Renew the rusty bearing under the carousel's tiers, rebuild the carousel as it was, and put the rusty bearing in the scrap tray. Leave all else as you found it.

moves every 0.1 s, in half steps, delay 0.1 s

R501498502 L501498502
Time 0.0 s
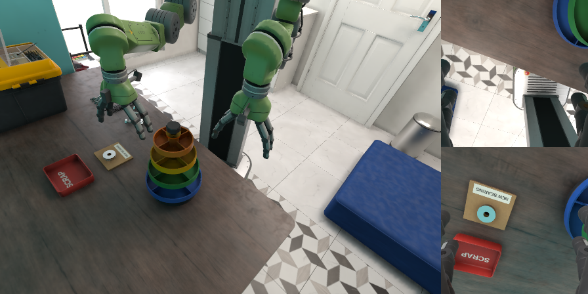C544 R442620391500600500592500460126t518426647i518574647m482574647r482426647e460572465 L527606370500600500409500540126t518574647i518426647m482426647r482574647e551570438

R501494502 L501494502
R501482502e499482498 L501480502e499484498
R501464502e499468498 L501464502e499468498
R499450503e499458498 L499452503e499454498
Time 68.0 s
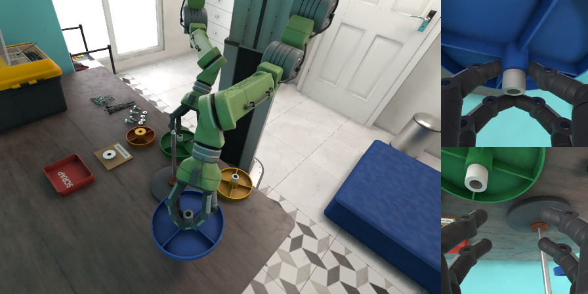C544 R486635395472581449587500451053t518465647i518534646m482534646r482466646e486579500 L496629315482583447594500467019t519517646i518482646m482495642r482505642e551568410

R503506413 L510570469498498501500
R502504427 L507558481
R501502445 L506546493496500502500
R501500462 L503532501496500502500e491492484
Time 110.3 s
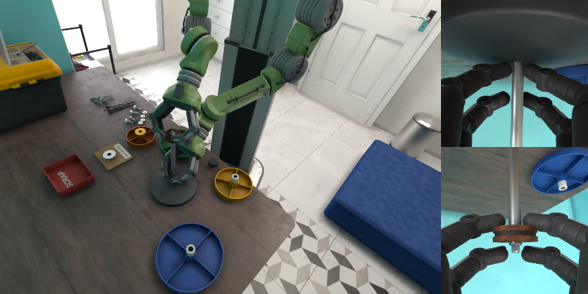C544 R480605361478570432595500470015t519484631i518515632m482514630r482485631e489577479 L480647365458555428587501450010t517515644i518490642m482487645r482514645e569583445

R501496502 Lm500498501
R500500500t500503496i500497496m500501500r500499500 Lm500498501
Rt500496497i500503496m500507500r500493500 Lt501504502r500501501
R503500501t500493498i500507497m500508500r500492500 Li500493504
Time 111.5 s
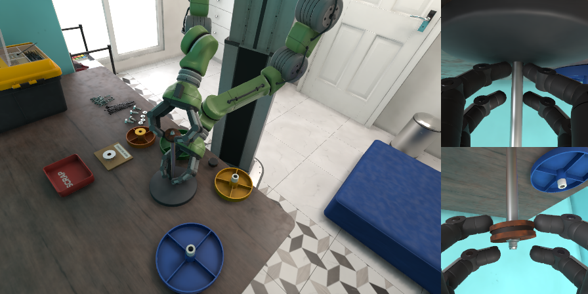C544 R480605361479570432595500470035t518474630i518525629m482523630r482477631e489577478 L480647365458555428587501450009t517515645i518489643m482483646r482517646e569583445

Rt500508498i500492498m500490496r500510495
Rr500507497
R498502501t500503500i500496500m500498500r500502500
R497502499r500500502
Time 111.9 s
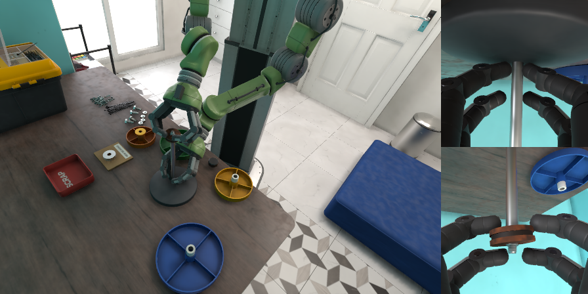C544 R481606361479571433595500470023t518482629i518521628m482513627r482487627e489577478 L480647365458555428587501450009t517515645i518489643m482483646r482517646e569583445

R497502499m500501502
Rt500502500i500497500m500500501
Rr500501501
Rt500498501i500499501m500504502r500495502
Rt500493501i500503501m500509502r500490502
Rt500493501i500503501
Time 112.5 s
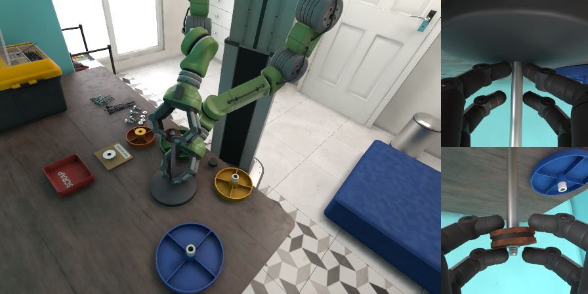C544 R480606361478571433595500470024t518481630i518521630m482518630r482483630e489577478 L480647365458555428587501450009t517515645i518489643m482483646r482517646e569583445

Ri500503501
Rr500498500
Rt500498502i500502502m500503502r500498502
Rt500488511i500512510m500513511r500487511
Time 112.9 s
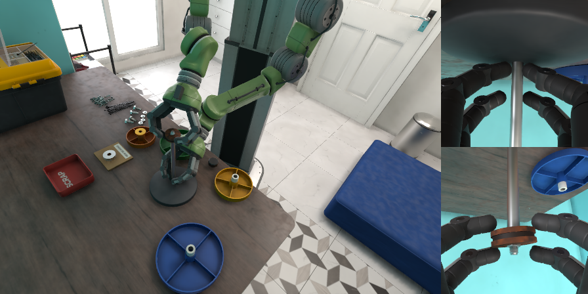C544 R480606361479571433595500470032t518476631i518524632m482523631r482477631e489577478 L480647365458555428587501450009t517515645i518489643m482483646r482517646e569583445

Rt500473516i500530516m500531517r500469517
Rt500458513i500538513m500538513r500462513
Rt500466505i500533505m500534504r500466504
Rt500478499i500522499m500522499r500478499
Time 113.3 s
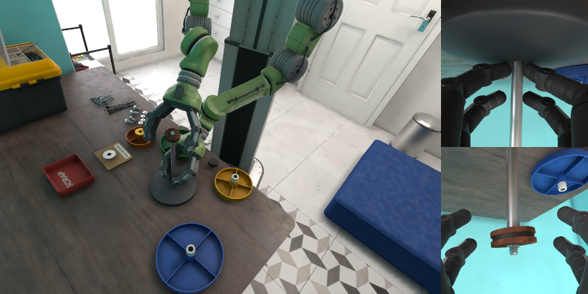C544 R480606361479571433595500470112t518435648i518563648m482563648r482437648e489577478 L480647365458555428587501450009t517515645i518489643m482483646r482517646e569583445

hold
Ri500505499
hold
hold
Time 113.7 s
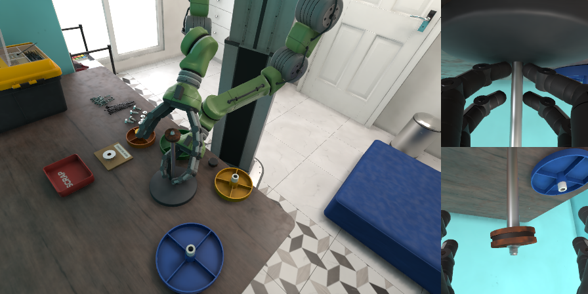C544 R480606361479571433595500470126t518426646i518574646m482574646r482426646e489577478 L480647365458555428587501450009t517515645i518489643m482483646r482517646e569583445

R500496500504500498500t501509500i500493500m500493500r500506500
R501490502508498499500t501513500i500488500m500488500r500512500
R499480503514496496500t500512500i500488500m500488500r500512500
R499474503519494494500t500508500i500488500m500488500r500511500
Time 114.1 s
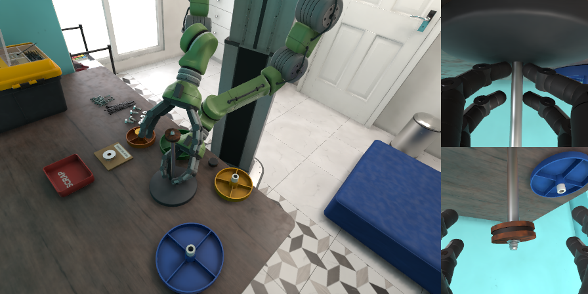C544 R480604362481575437596500471108t519438647i518563647m482563647r482437647e489576476 L480647365458555428587501450009t517515645i518489643m482483646r482517646e569583445

R501476502517494494500t500506500i500488500m500488500r500511500
R501484502512496497500t500504500i500488500m500488500r500511500
Rt500505500i500488500m500488500r500511500
Rt500506500i500488500m500488500r500511500
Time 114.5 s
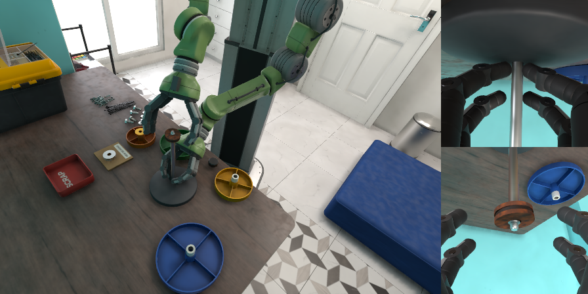C544 R481600362485581443597500474087t519445647i518548647m482548647r482450647e488574471 L480647365458555428587501450009t517515645i518489643m482483646r482517646e569583445

Rt500508500i500488500m500488500r500511500
Rt500509500i500490500m500490500r500512500
Rt500509500i500495500m500495500r500505500
Rt500509500i500497500m500497500r500505500
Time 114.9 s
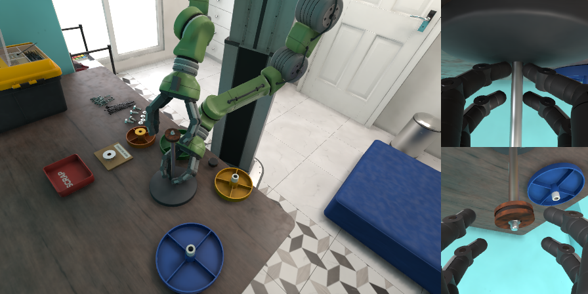C544 R481600362485581443597500474064t519456647i518536647m482536647r482463647e488574471 L480647365458555428587501450009t517515645i518489643m482483646r482517646e569583445

Rt500509500i500498500m500498500
Rt500512498i500480496m500480496r500520496
Rt500501500i500499500m500499500r500501500
Rt500500501
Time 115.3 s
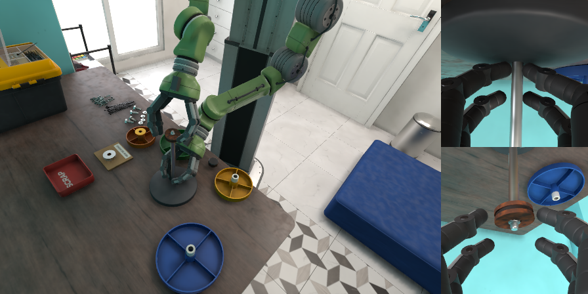C544 R481600362485581443597500474044t519467646i518527645m482526645r482474645e488574471 L480647365458555428587501450009t517515645i518489643m482483646r482517646e569583445

Rt500498501i500509501
Ri500504500
Rr500499500
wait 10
R499498498
hold
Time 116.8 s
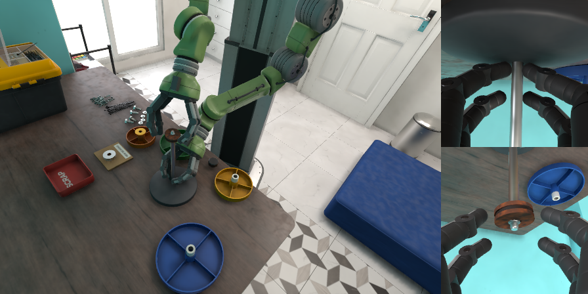C544 R481600362485581443597500474054t519465647i518535646m482534647r482466647e488574471 L480647365458555428587501450009t517515645i518489643m482483646r482517646e569583445

R499500498
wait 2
R499502498
R499502498502498499500t500503500i500498500m500497500r500503500
R501502497502496499500t500509500i500492500m500492500r500509500
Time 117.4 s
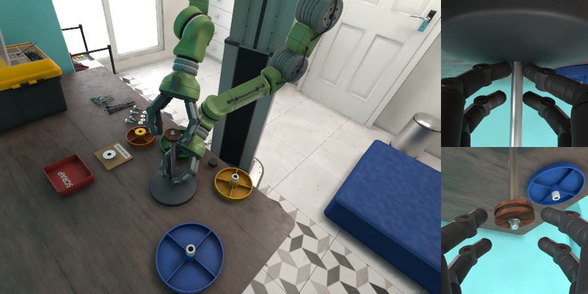C544 R480600362485581443597500474053t519465647i518535646m482534647r482466647e488574470 L480647365458555428587501450009t517515645i518489643m482483646r482517646e569583445

R502500499500496500500t500512500i500488500m500488500r500512500
Rt500513500i500488500m500488500r500513500
Rt500503500i500488500m500489500r500511500
Rt500499499i500501500m500495500r500506500
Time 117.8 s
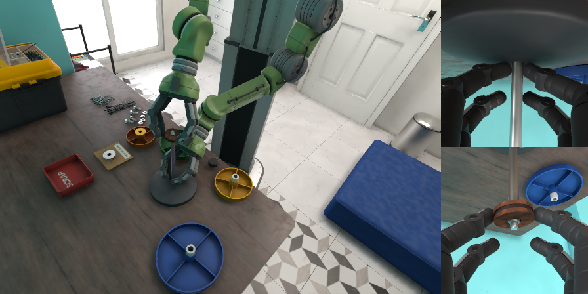C544 R481600362486581443597500476036t519475648i518526647m482522647r482478647e488574471 L480647365458555428587501450009t517515645i518489643m482483646r482517646e569583445

R499502498t500505498i500497499m500499499r500502499
R499502498t500526491i500470488m500474488r500526487
Rt500542478i500448467m500453467r500547466
Rt500550465i500438446m500449451r500550450
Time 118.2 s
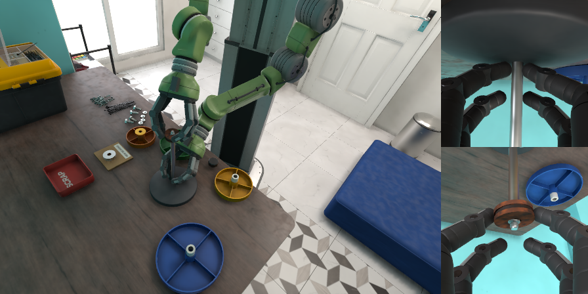C544 R480600362486581443597500476033t518476647i518525647m482506642r482495641e488574470 L480647365458555428587501450009t517515645i518489643m482483646r482517646e569583445

Rm500457458r500542458
Rr500542459
Rt501545468i500441448m500457459r500542460
R507498515t501545468i500442449
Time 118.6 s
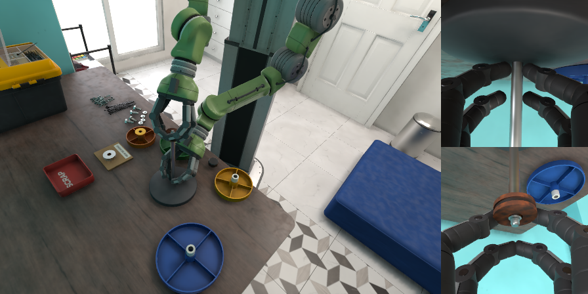C544 R480600360485580442597501476024t518481644i518521645m482505640r482497639e488574470 L480647364458555428587501450009t517515644i518489643m482483646r482517646e569583445

R506496513
R505494511
R505494511504504498500 L511524506
R505494511502526499500
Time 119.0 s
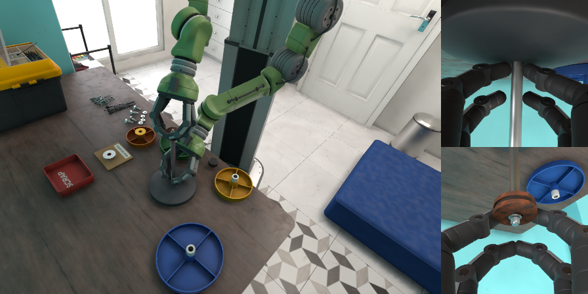C544 R480600361485580442597500476024t518481644i518521645m482505640r482497640e488574470 L480647364458555428587501450009t517515644i518489643m482483646r482517646e569583445

R504494509502552499500
R503496512503564497500i500443451
R505496511501558497500
R509496509502514499500
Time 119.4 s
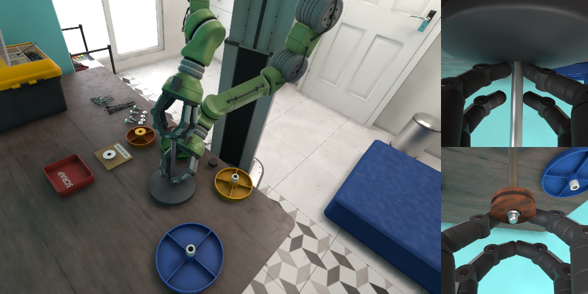C544 R478599361467580451583500444022t518482644i518519644m482505640r482497640e491572464 L479646365457554428586501450009t517515645i518489642m482483646r482517646e569583445

R510496508504464498500
R509496509504440498500
R509498509502444499500
R507498510501488497500
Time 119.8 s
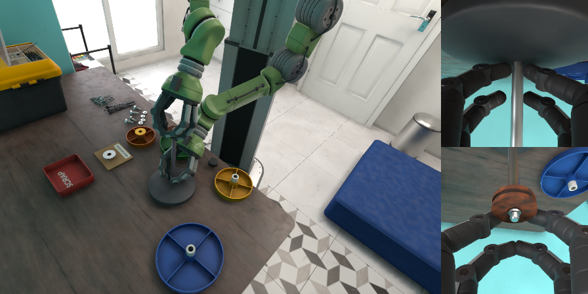C544 R479599361479580445594501465020t519482644i518519644m482505640r482497640e489573469 L479646364457554428586501450009t517515645i518489643m482483646r482517646e569583445

R507498510501536497500
R507498510502560499500i500445453
R509498509504558498500
R507504510504514498500t500526483i500463469m500457463r500541464
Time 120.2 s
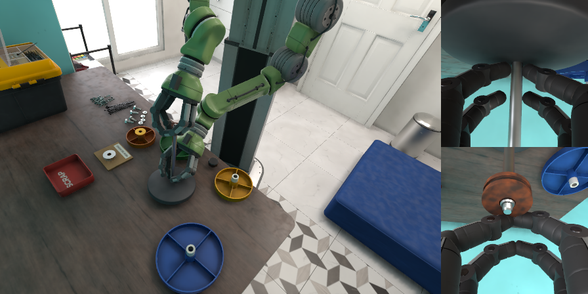C544 R479598361466580450583500444000t518497638i518503638m482505640r482497640e492571464 L479645365457554428586501450010t516514644i518489643m482483646r482517646e569583445

R507506510504464498500t500522487i500468477m500462471r500537472
R506508513504440498500t501488507i500507506m500505504r500494505
R506508513504444498500t501496503i500491497m500490496r500509497
R505510515504488498500t502501500i500482490m500482491r500517491
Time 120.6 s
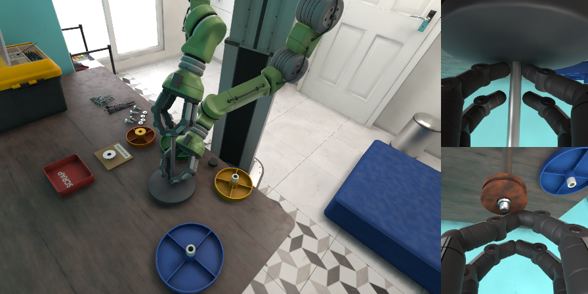C544 R480597360479580444594500465000t516496641i518506644m482507643r482495643e489573468 L480646364457554428587501450010t517514644i518488643m482483646r482517646e569583445

R501512517504536498500t502504498i500489494m500488494r500511494
R500512515505560498500t503502500i500491497m500490497r500509497
R502512514505558498500t502499501i500494498m500494499r500505499
R499510513504512500500t501485506i500507501m500510503r500489503
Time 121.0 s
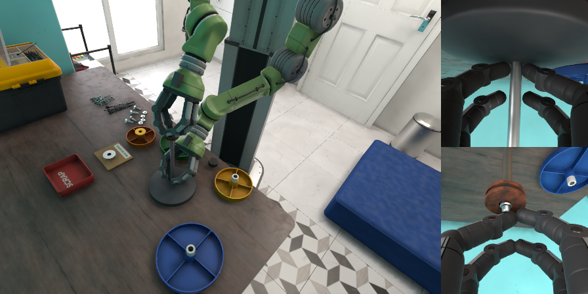C544 R480596360467580450582499443000t517498641i518510646m482506644r482495643e492571463 L480647364458555428587501450010t517514644i518488643m482483646r482517646e569583445

R499512513504466500500t502481507i500508501
R496512515502466499500t502479507r500491502
R495514513502486499500t502478507i500503500
Rt503481506i500499500
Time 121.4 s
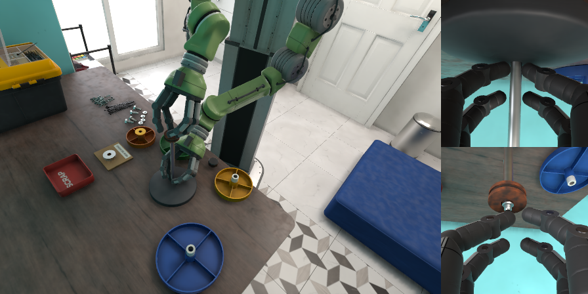C544 R480597362473581447589500454018t517484646i518518647m482515646r482485646e490573467 L480647365458554428587501450010t517515645i518489643m482483646r482517646e568583444

Rt502494501
Rt500506498
R499500498t499510497i500496499 L499500498500500500500
Rt499511497i500495499
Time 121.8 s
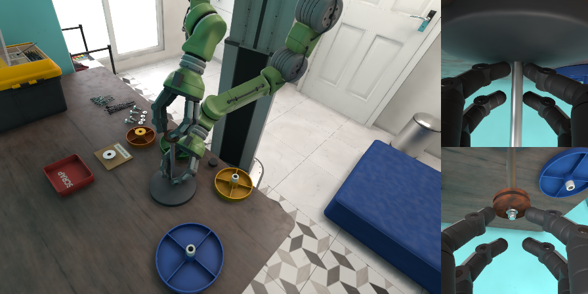C544 R480597362473581447589500454027t519475648i518519647m482516646r482484646e490572467 L480647365457555428586501450011t517515645i518488643m482483646r482517646e569583445

Rt500509498 L499502498t501502501i500496502m500501500r500499500
Rt500507499 Lt501509501i500489501m500491500r500508500
Ri500494498
Rt500501498i500499498m500505500r500495500 L503506501i500491501
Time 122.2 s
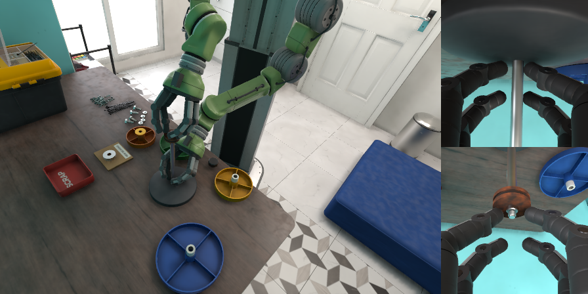C544 R480597362473581448589500454021t518482647i518519648m482516646r482484646e490572467 L479647364457554428586501450022t518519645i518481645m482480646r482521646e568583444

Rt500494498i500505498m500511500r500489500 L504510500
Rt500486499i500513498m500515500r500484500 L505516502
R503500501t500482500i500516500m500514500r500486500 L505522502
Rt500489500i500511500 L505526502
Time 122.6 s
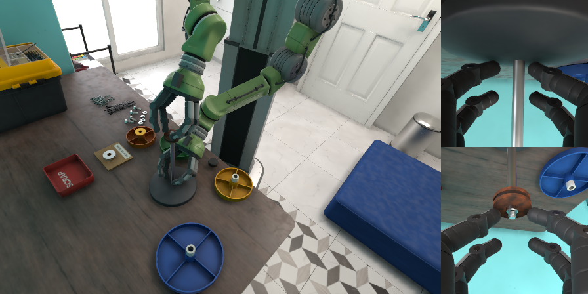C544 R480597362473581448589500454038t518473646i518527646m482528646r482472646e490572467 L479647364457554427586501450027t518521645i518478645m482475646r482525646e568583444

Rt500496501i500505501
hold
hold
hold
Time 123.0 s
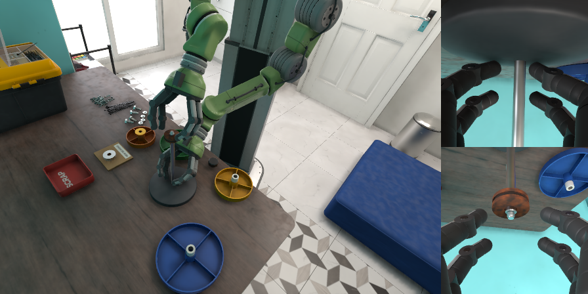C544 R481597362473581447589500454053t518465647i518535647m482534646r482466646e490572467 L479647365457553427587501450027t518522645i518479645m482475646r482525646e567583444

hold
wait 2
R495502498
hold
R497502497
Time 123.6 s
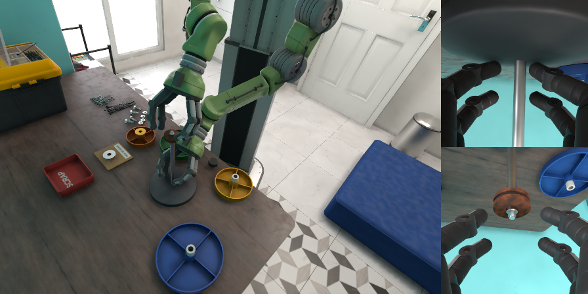C544 R480597362473581447589500454053t518465647i518535647m482534646r482466646e490572467 L479647365457553427587501450027t518522645i518479645m482475646r482525646e567583444

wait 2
R499504498500494500500
R499508498500488500500
R497514497500480500500
R497518497500474500500
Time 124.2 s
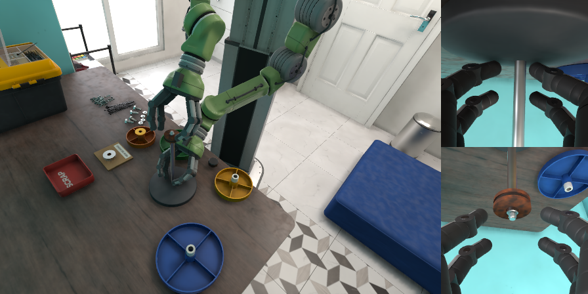C544 R480598362476581446592500460053t518465647i518535647m482534646r482466646e489573469 L479647365457553427587501450027t518522645i518479645m482475646r482525646e567583444

R497514497500478500500
R497510499499484498500t500503500i500497500m500497500r500502500
R497506499500490500500t500509500i500491500m500492500r500508500
R499504498500492500500t500512500i500488500m500488500r500512500
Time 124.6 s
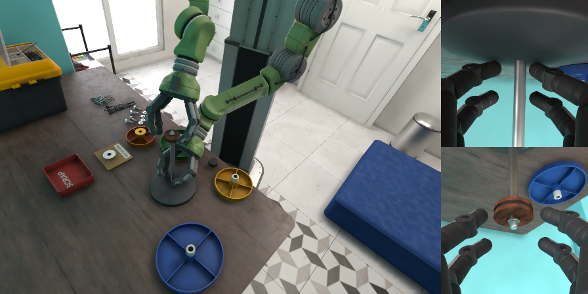C544 R480600362485581443597500474050t518467647i518533647m482533646r482467646e488574471 L479647365457553427587501450027t518522645i518479645m482475646r482525646e567583444

Rt500513500i500488500m500488500r500512500
Rt500508500i500489500m500488500r500512500
R498502496t500514495i500480493m500483494r500517494
Rt500533482i500456473m500461476r500539476
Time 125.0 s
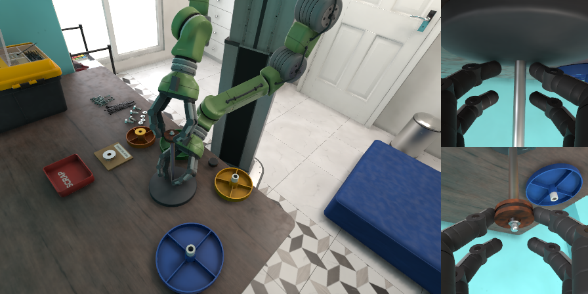C544 R480600362486580442597500477033t518476648i518525648m482518646r482482646e488574471 L479647365457553427587501450027t518522645i518479645m482475646r482525646e567583444

Rt500546467i500441449m500451456r500549456
Rt500547466i500441448m500461464r500539464
Rt500546467m500463467r500537467
Rm500463468r500537469
hold
Ri500442449r500537468
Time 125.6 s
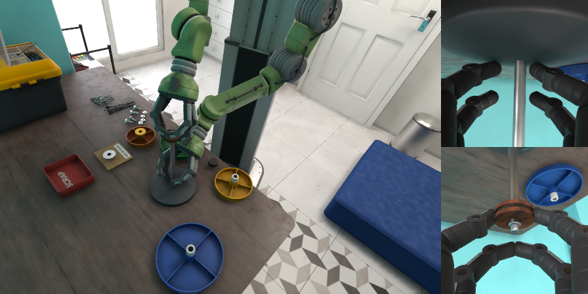C544 R480601362486581442597500477029t518477646i518523646m482505638r482496638e488574471 L479647365457553427587501450027t518522645i518479645m482475646r482525646e567583444

R499496498
R499494498
R499492498
R497490499500504500500
R497490499500528500500 L509526500
R497490499502552499500
R497490499502562499500
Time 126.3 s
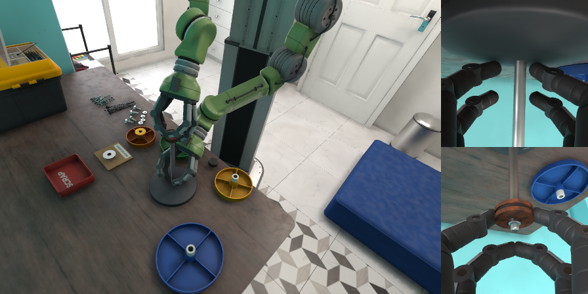C544 R480600362476581447591499458029t518478646i518523646m482505638r482496638e489574468 L479647365457553427587501450027t518522645i518479645m482475646r482525646e568583444

R497490499500556500500
R499492498500512500500
R499492498500464500500
R499492498500440500500 L507526501
